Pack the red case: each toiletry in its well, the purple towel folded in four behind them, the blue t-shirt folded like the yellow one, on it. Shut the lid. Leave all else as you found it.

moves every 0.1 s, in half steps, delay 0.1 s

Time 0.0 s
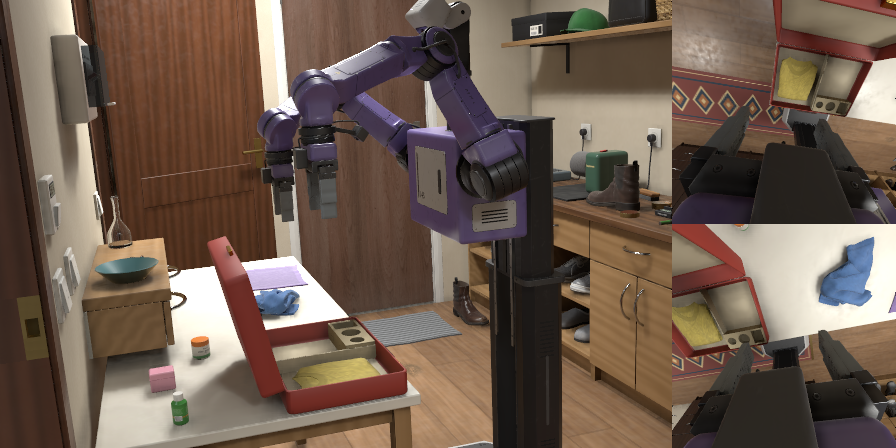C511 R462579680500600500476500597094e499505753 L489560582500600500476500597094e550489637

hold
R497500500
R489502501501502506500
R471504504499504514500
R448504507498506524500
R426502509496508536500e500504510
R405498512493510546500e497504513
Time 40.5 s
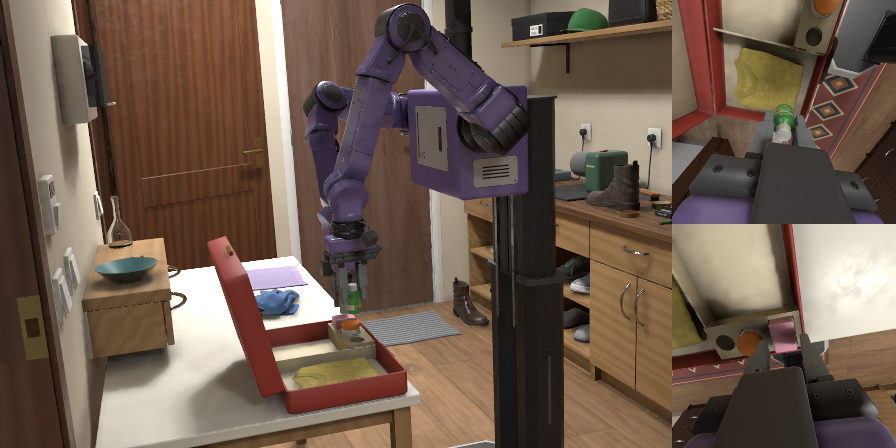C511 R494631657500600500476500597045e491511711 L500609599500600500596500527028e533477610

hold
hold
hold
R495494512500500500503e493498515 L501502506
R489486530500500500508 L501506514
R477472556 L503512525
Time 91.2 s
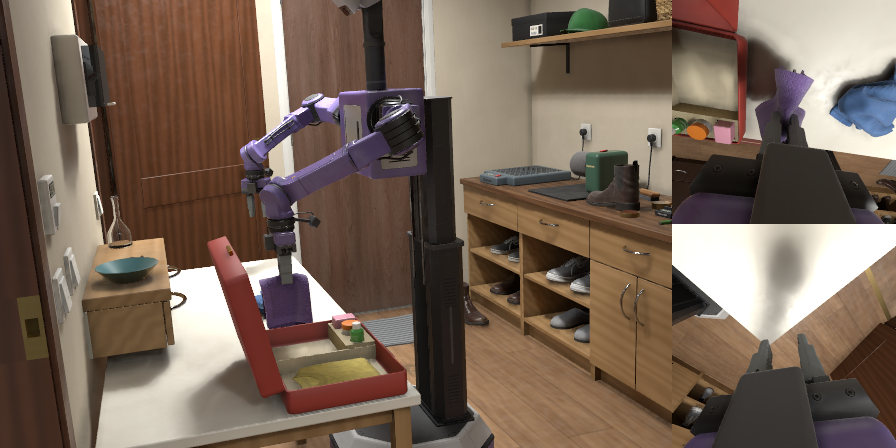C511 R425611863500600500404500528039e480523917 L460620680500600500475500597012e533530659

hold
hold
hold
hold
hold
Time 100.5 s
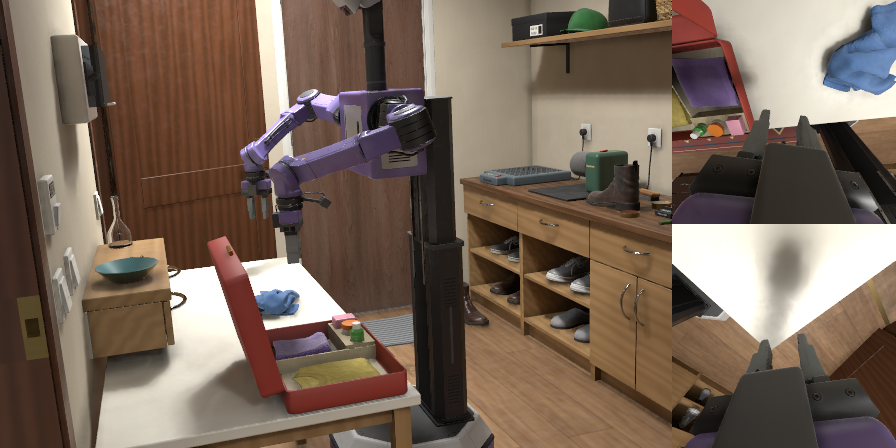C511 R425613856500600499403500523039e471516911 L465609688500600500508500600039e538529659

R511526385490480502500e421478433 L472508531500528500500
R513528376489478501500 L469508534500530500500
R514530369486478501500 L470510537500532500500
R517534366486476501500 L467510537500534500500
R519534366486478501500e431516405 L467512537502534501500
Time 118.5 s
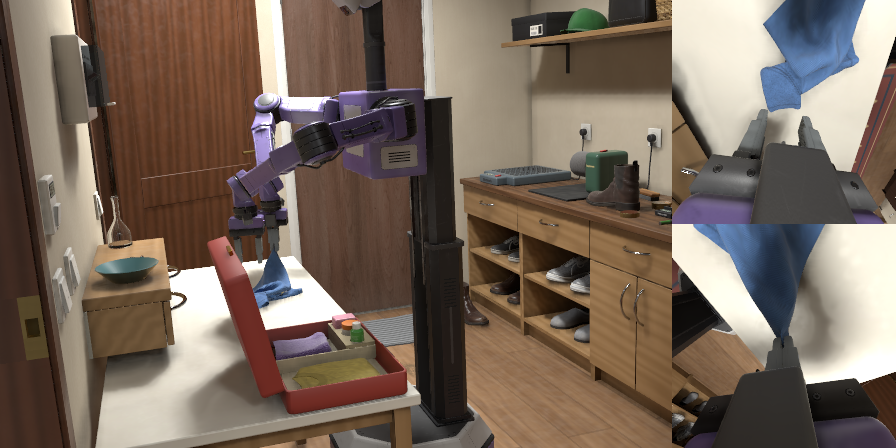C511 R442632809500600500400500509003e441521871 L429622744501600500600499493045e482536687

R515574548500524500500e503546521 L467516581502544501500
R514568543500520500500 L469516576502540501500
R511556534500516500500 L477514559502530501500
R508538525500512500500 L483508543499522502500
R504522514 L490504525
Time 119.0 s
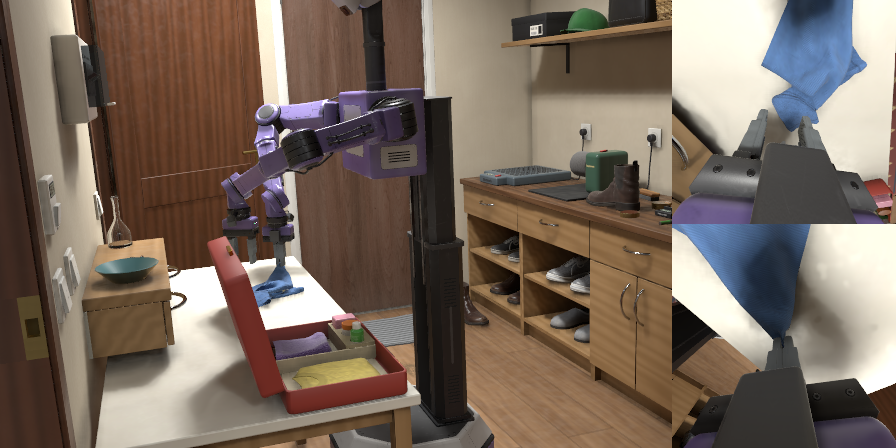C511 R445646817500600500403500523003e441530875 L423625758500600500594500466045e475540700

hold
hold
R500500500 L500500500502500501500
hold
hold
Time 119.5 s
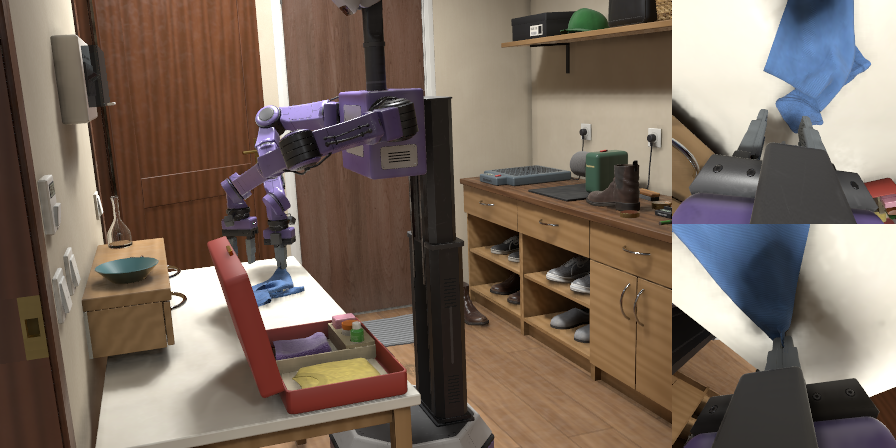C511 R445647818500600500403500524003e441530875 L422626760500600500593500464045e474540701

hold
L499518514500508497497
L495538532498516496492e490532541
L491564558497526495500e483552574
L487580572497532495497e484560595
L489584571497530495500e490560600
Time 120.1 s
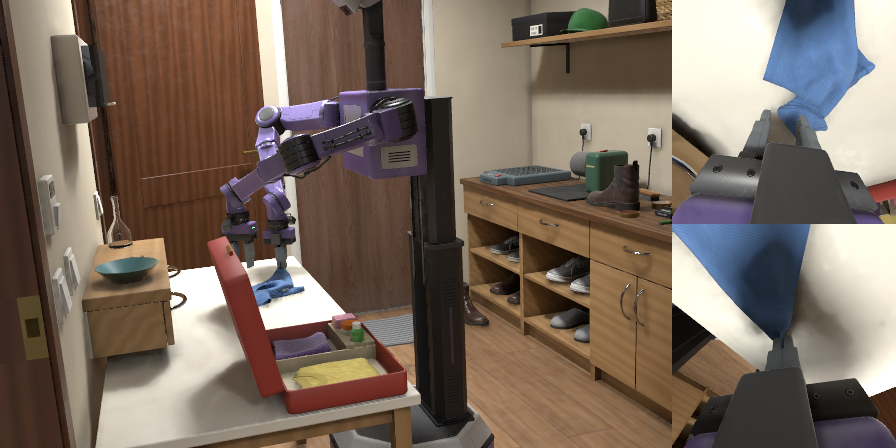C511 R445647818500600500403500524003e441530875 L421633766502600499589497455035e472548711

L493576556498524496500
L496560536
L498548519
L498538509
L497532503
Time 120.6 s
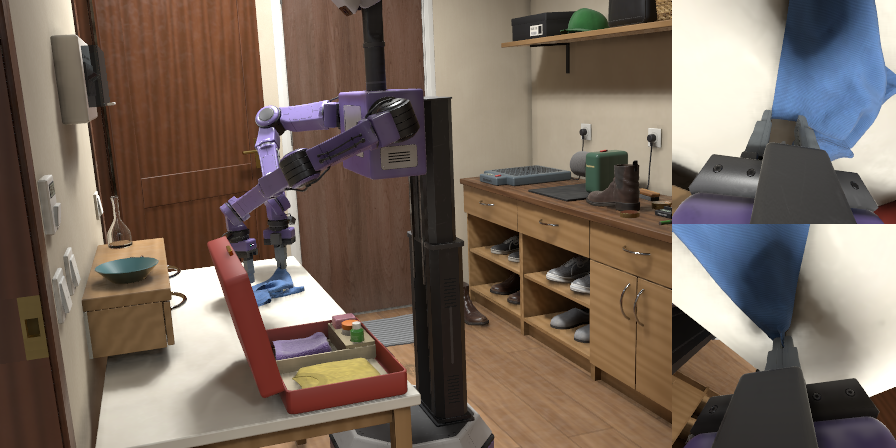C511 R445647818500600500403500524003e442530875 L420647775505600497582494444034e472556725

L500528503
L499524502
L499518502
L499512502
hold
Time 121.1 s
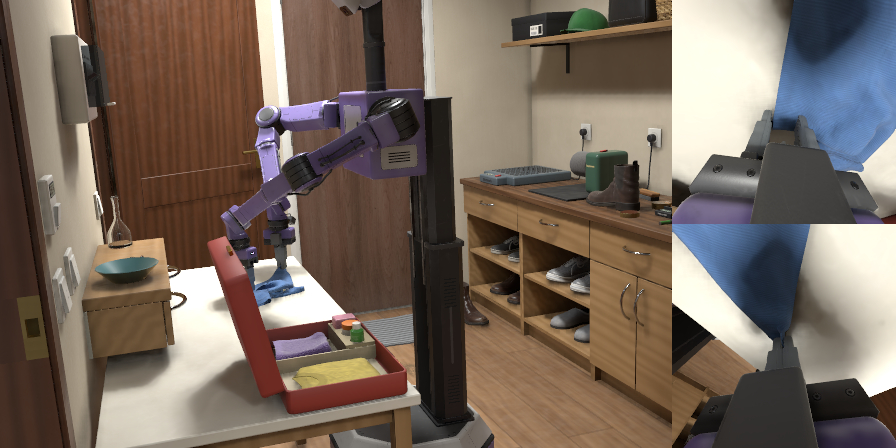C511 R445647818500600500403500524003e442531875 L420653776505600497582495444034e473559728

hold
hold
L500500500500500500495
hold
hold
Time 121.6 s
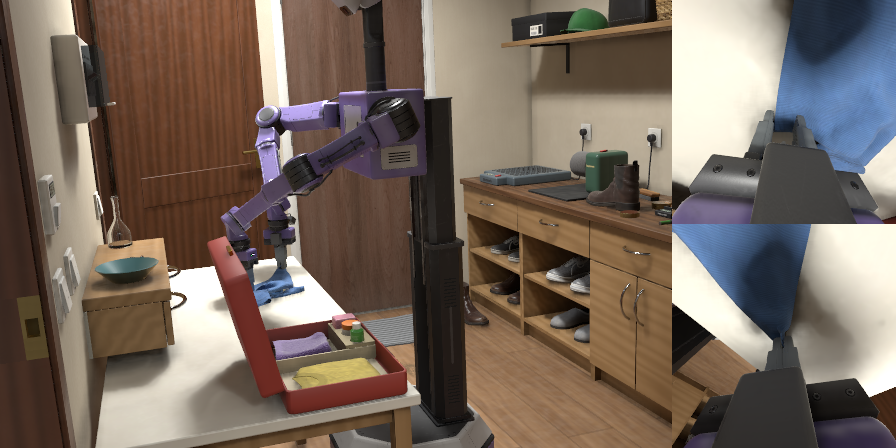C511 R445647818500600500403500524003e442531875 L420653776505600497582494444030e473559729

hold
L500502500500500500492
hold
L500502500500500500503
hold
L500502500500500500492
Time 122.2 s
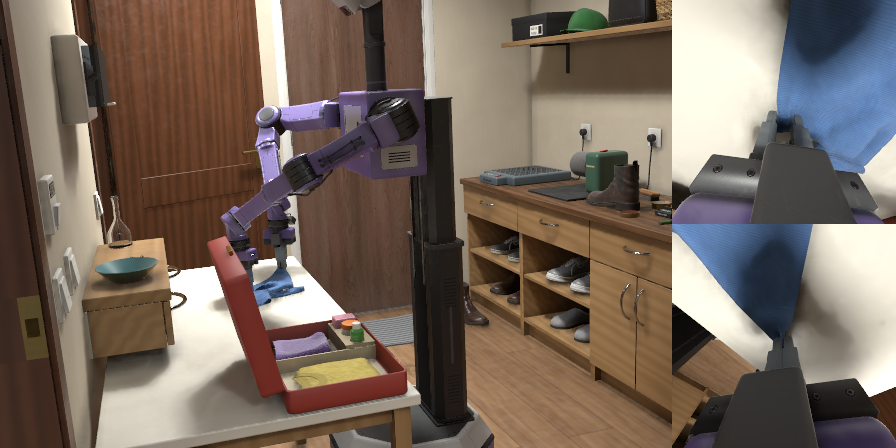C511 R445647818500600500403500524003e442531875 L420653776505600497582494444025e473559729

hold
hold
L500502500500500500503
L500502500500500500497
hold
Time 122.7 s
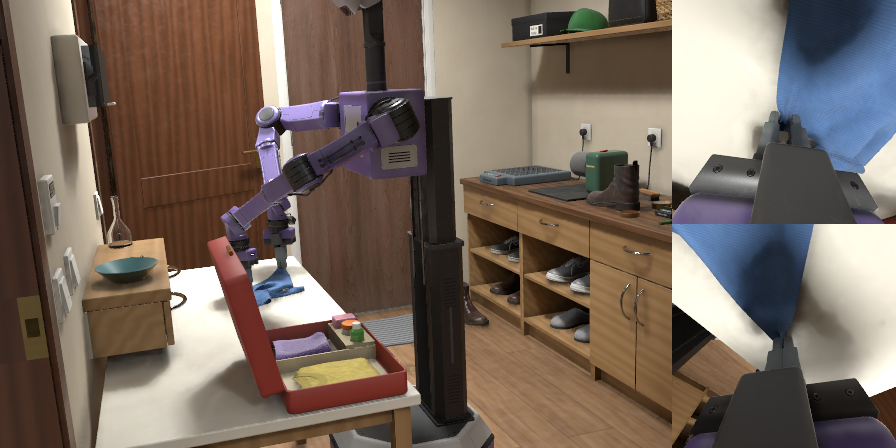C511 R445647818500600500403500524003e442531875 L420653776505600497582494444020e473559729

hold
hold
L500502500502500501495
hold
hold
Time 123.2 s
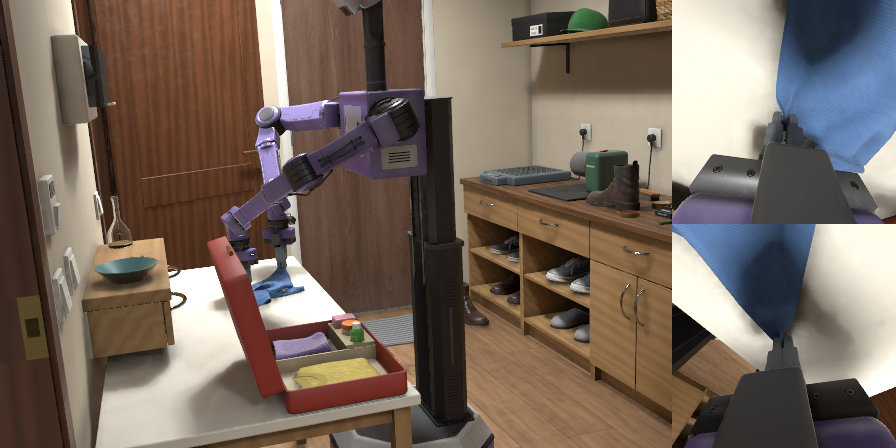C511 R445647818500600500403500524003e442531875 L420653776505600497582495443009e473559728

hold
hold
L500502500500500500497
hold
L500502500500500500503
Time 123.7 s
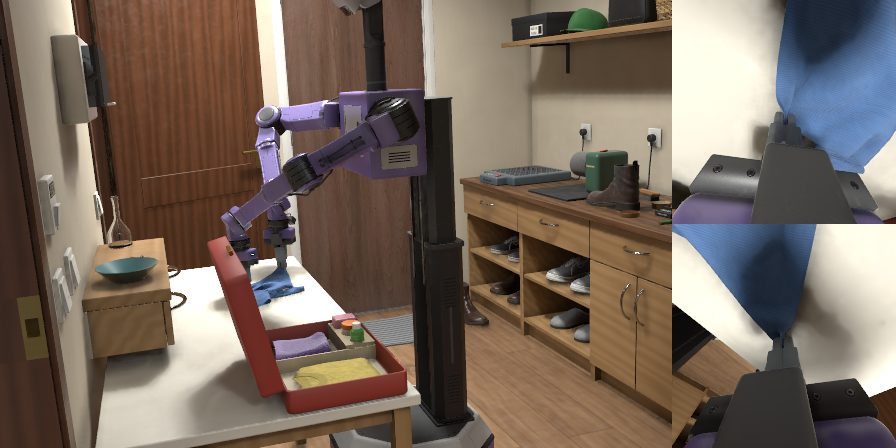C511 R445647818500600500403500524003e442531875 L420653776504600497582495443004e473558728

hold
L500502500500500500497
L500502500500500500497
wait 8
R498494499500508500500 L501494498
R500488497500514500500 L503482497500498503500
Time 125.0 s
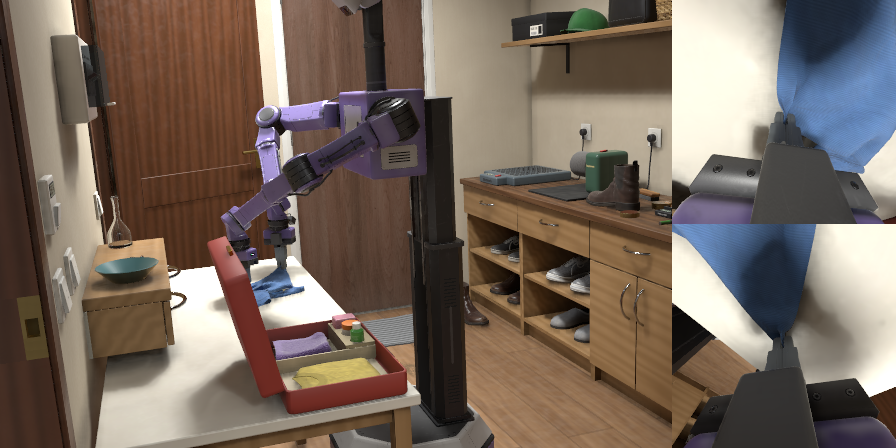C511 R445647818500600500403500524003e442530875 L420653776505600497582495443004e473558728

R499478494500524500500 L502464494502494504500e496482461
R501470493500530500500 L502448491503490505500e495472449
R500462490500534500500 L505436488503488505500e494464444
R498456490500530500500 L506430487503488505500e494456444
R499452489501520498500 L508430484502488504500e496456448
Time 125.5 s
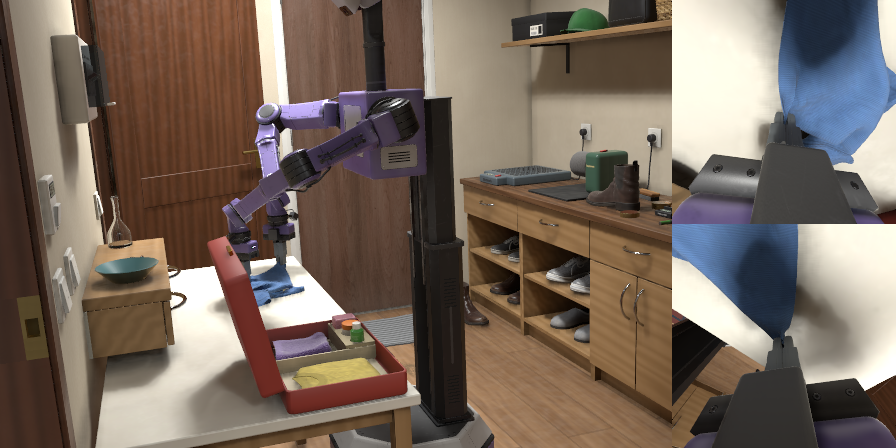C511 R445641817500600500409500542003e442527877 L421644775501600499586499448004e471552718

R499450489 L510430482502486501500e500460453
R499446486500500500500 L513432477500486500500
R497440485500492500500e506466508 L516430474500484500500
R495432481500486500500e508464509 L523428469500482500500
R494426479500482500500 L525426466501480498500
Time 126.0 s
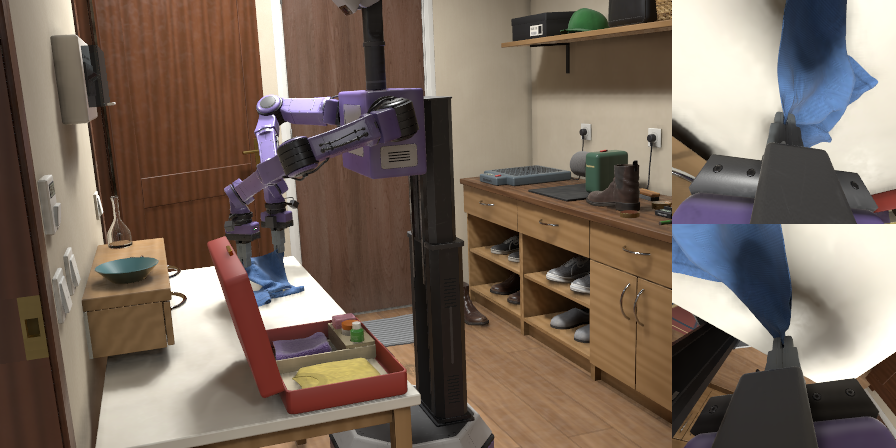C511 R444630814500600500411500545003e443519878 L423629770499600500590501457004e472543707

R495422478500478500500 L528424463500480497500
R493418476500476500500 L529422462500480497500
R493418476501474498500 L532422461498478499500
R492416475501474498500e510460503 L532422464498478499500e525450451
R493418476500474500500e512464505 L531422466498478499500
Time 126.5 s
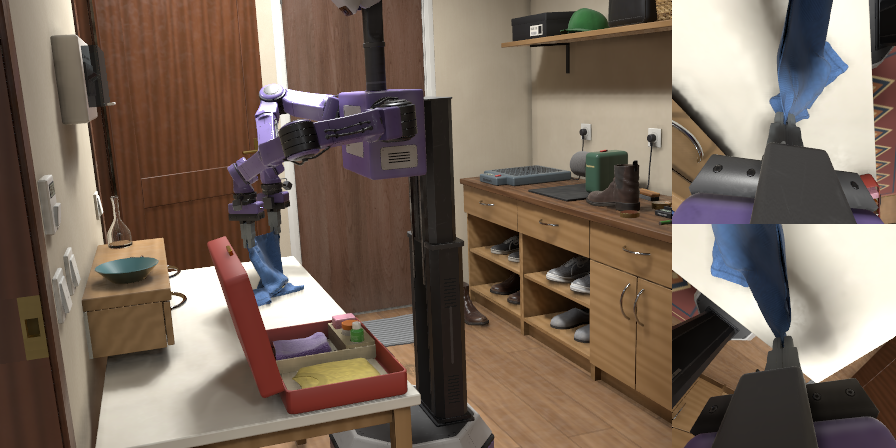C511 R443613809500600500404500530003e445509878 L429612762499600500596501472004e476530695

R493418476500476500500e512466505 L529422467501478498500
R493418476500476500500e513466500 L531420469501476498500
R492416475500476500500e513468497 L534416471500474497500
R493410474500472500500e514466496 L537410471498472499500
R492404472500470500500e515462494 L538404472498472499500
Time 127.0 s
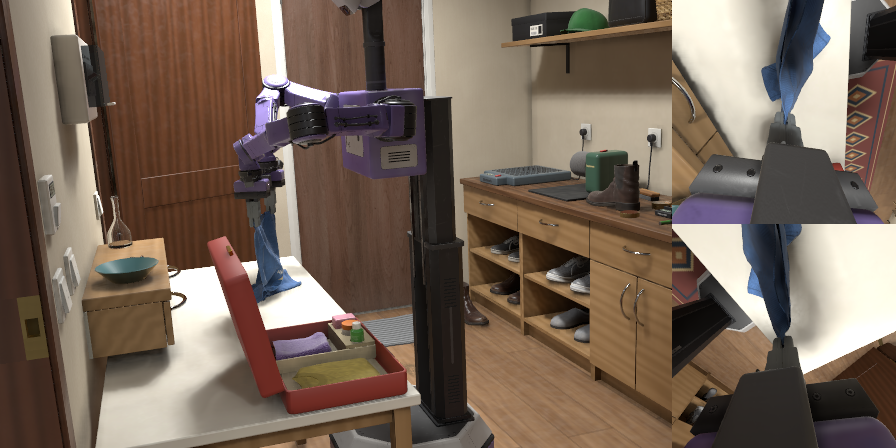C511 R441594804500600500401500512003e448502879 L436595755500600500599500489004e482520686

R492402472500470500500e515462494 L541400472500470500500
R493402471500470500500e513464490 L543400473501470498500
R493406471500472500500e512468489 L543404476500470497500
R493410474500472500500e510472488 L539410478500472497500
R492420478500476500500e509476489 L534420481500476497500
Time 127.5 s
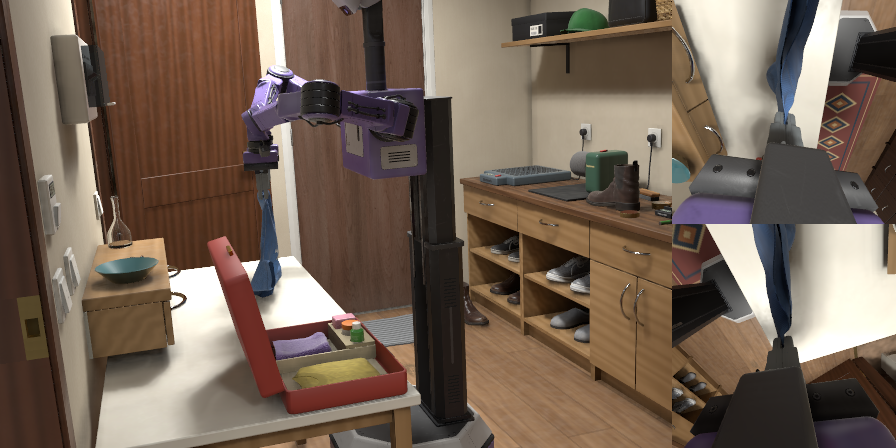C511 R440574798500600500401500490003e451494877 L445574750499600500599501510004e492507680

R494432482500478500500e507480488 L531432484498478499500
R494450485500484500500 L523448488498484499500
R496464489500488500500 L516464493500488500500
L508480496
hold
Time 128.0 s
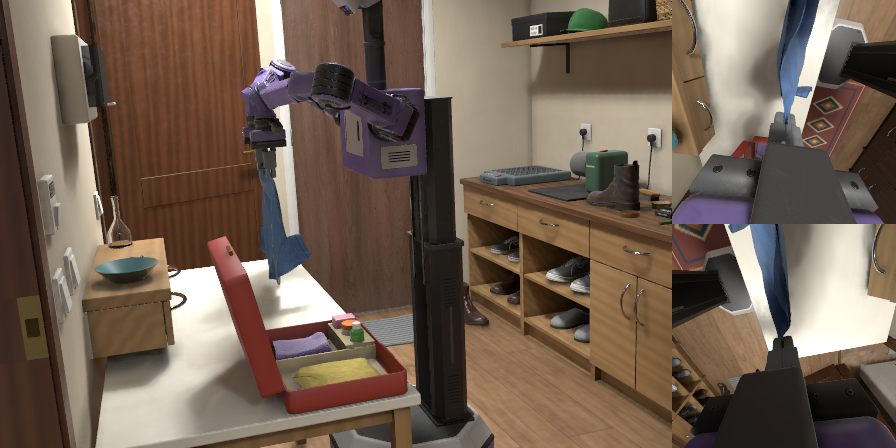C511 R438561794500600500403500476003e452491876 L450561747499600500597501523004e498501678

hold
hold
hold
hold
hold
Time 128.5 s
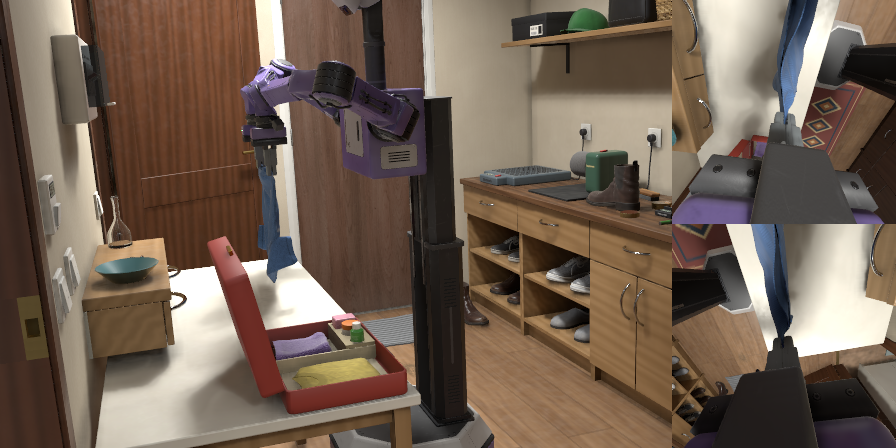C511 R438561794500600500403500476003e452491876 L450561747500600500597500524004e498501678

hold
hold
hold
hold
hold
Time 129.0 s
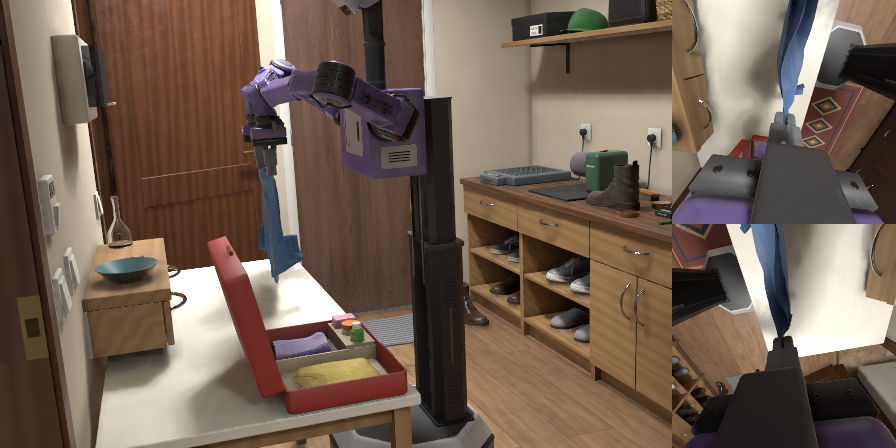C511 R438561794500600500403500476003e452491876 L450561747500600500597500524004e498501678

hold
hold
hold
hold
hold
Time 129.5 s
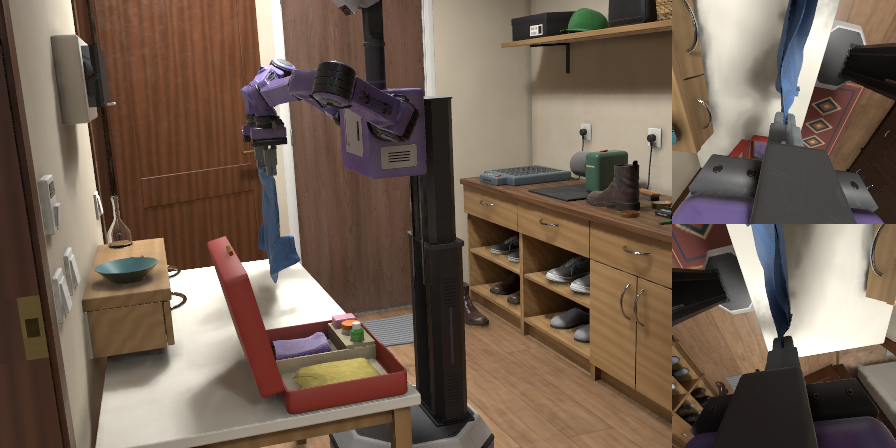C511 R438561794500600500403500476003e452491876 L450561747500600500597500524004e498501678

hold
hold
hold
hold
hold
